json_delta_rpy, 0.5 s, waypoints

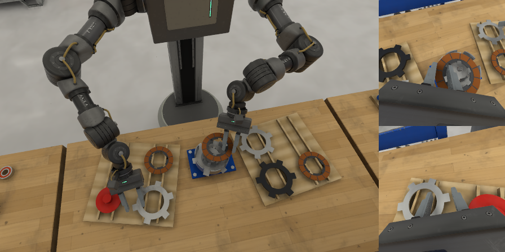R 785 -341 52, 73 9 -67, 11 -99 -1, 45. L 667 28 121, 64 -27 -72, -51 -85 -13, 25. Base. Camera 939 -155 833, -48 7 -87, 19 98 -2

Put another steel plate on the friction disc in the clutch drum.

{"right": {"position": {"x": -0.3, "y": 1.1, "z": -16.2}, "rotation": {"roll": -0.1, "pitch": -0.1, "yaw": 0.0}, "grip": 0.34}, "left": {"position": {"x": 13.7, "y": -24.9, "z": -26.4}, "rotation": {"roll": -0.3, "pitch": -0.3, "yaw": 0.0}, "grip": 0.00}}
